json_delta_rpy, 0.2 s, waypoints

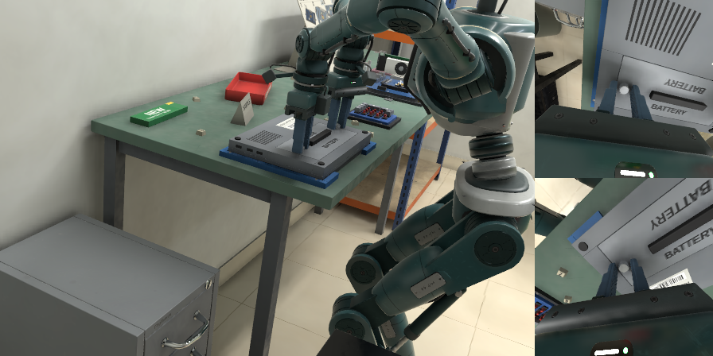R 296 62 53, 1 1 -100, 53 84 1, 24. L 333 268 54, -1 -1 -100, -15 -99 1, 24. Base. Camera 110 1409 461, 22 -89 -39, -95 -29 12

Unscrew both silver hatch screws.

{"right": {"position": {"x": -0.1, "y": 0.2, "z": -0.2}, "rotation": {"roll": 0.1, "pitch": 0.7, "yaw": -30.0}}, "left": {"rotation": {"roll": -0.4, "pitch": -0.3, "yaw": -30.0}}, "base": {"forward": -0.1, "left": 0.1, "turn_left": 0.0}}
